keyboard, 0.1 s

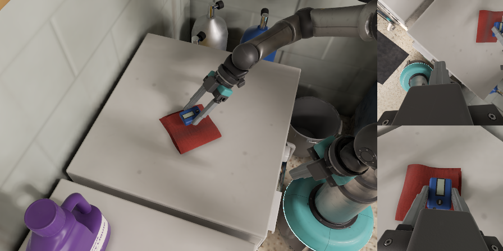R 4 793 549, -62 72 -32, -44 2 90, 44. L 226 643 291, -25 94 23, -49 -33 81, 0. Camera 1684, -1 84 54, 100 1 0

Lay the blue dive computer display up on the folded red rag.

R> a1 f2 s4 x7
